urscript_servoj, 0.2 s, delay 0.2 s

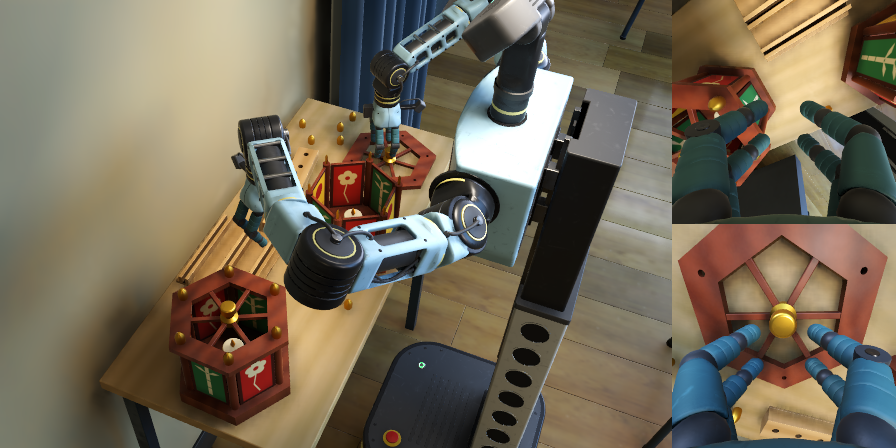R joints 102 74 -124 128 -102 71 115, 355 -279 59, 0 0 -100, -49 87 0, 41, tips 19 -29 131, 19 29 131, -19 29 131, -19 -29 131. L joints 134 60 -124 119 -69 85 -67, 404 238 245, 0 0 -100, -48 -88 0, 28, tips 18 22 131, 19 -22 131, -19 -22 131, -19 22 131. Torso joints 695. Base. Camera -65 1085 1285, 25 -64 -73, -92 -39 2
servoj([1.7776, 1.2989, -2.1659, 2.2357, -1.7795, 1.2318, 2.0157]) # right
rq_move(160) # right
set_thumb([0.019, -0.029, 0.131]) # right
set_index([0.019, 0.029, 0.131]) # right
set_middle([-0.019, 0.029, 0.131]) # right
set_ring([-0.019, -0.029, 0.131]) # right
servoj([2.3379, 1.0480, -2.1614, 2.0832, -1.2127, 1.4842, -1.1649]) # left
rq_move(192) # left
set_thumb([0.018, 0.022, 0.131]) # left
set_index([0.019, -0.022, 0.131]) # left
set_middle([-0.019, -0.022, 0.131]) # left
set_ring([-0.019, 0.022, 0.131]) # left
set_torso([0.695])
set_base([0.000, 0.000, 0.0000])

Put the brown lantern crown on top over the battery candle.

servoj([1.6764, 1.2800, -2.1343, 2.2030, -1.8337, 1.1871, 2.0159]) # right
rq_move(228) # right
set_thumb([0.019, -0.013, 0.131]) # right
set_index([0.019, 0.013, 0.131]) # right
set_middle([-0.019, 0.014, 0.131]) # right
set_ring([-0.019, -0.013, 0.131]) # right
servoj([2.3347, 1.0494, -2.1583, 2.0841, -1.2143, 1.4854, -1.1638]) # left
set_base([0.000, 0.000, -0.0001])
